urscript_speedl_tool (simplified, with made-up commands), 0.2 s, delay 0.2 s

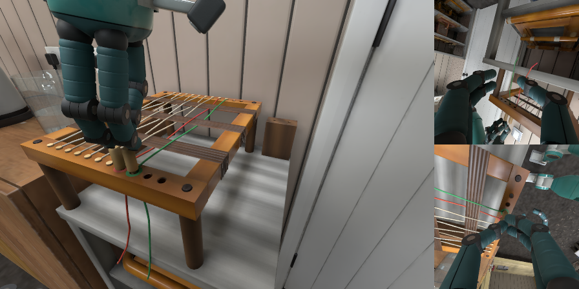R -97 85 171, -17 99 0, 0 0 -100, 0, tips 0 -6 145, 12 5 147, -12 7 146. L -187 266 71, 85 30 44, -51 22 83, 35, tips 0 27 145, 12 -25 146, -12 -25 146. Base. Head 12 30. Camera 279, 0 50 87, 100 0 0

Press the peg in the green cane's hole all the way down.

right: speedl(in_tool([0.005, -0.002, 0.026, 0.00, 0.00, 0.00]), a=5)
right: rq_move(255)
right: set_thumb([0.000, 0.042, -0.022])
right: set_index([0.000, -0.033, -0.016])
right: set_middle([0.000, -0.032, -0.017])
left: speedl(in_tool([0.000, 0.000, 0.000, 0.00, 0.00, 0.00]), a=5)
left: rq_move(185)
left: set_thumb([0.000, 0.000, 0.000])
left: set_index([0.000, 0.000, 0.000])
left: set_middle([0.000, 0.000, 0.000])
set_base([0.000, 0.000, 0.00])
set_head([0.00, 0.00])
